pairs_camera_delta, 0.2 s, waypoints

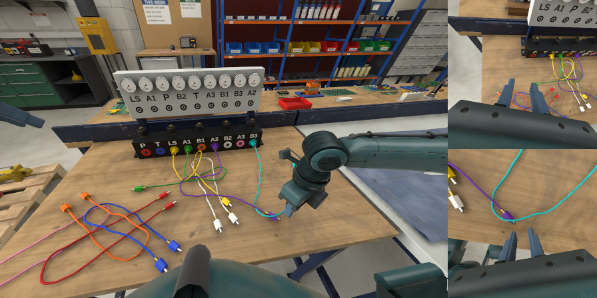R 189 165 413, 2 77 63, 84 -36 42, 23. L -424 -60 320, 7 30 95, 99 8 -10, 32. Base. Camera 457, 0 -77 -63

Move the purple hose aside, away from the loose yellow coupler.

R: position x=-14 y=+15 z=-6 rotation rx=+0.0 ry=-7.1 rz=-5.8 | L: position x=+0 y=+1 z=+0 rotation rx=+0.0 ry=+0.0 rz=+0.0 | base forward=+0 left=+0 turn_left=+0.0
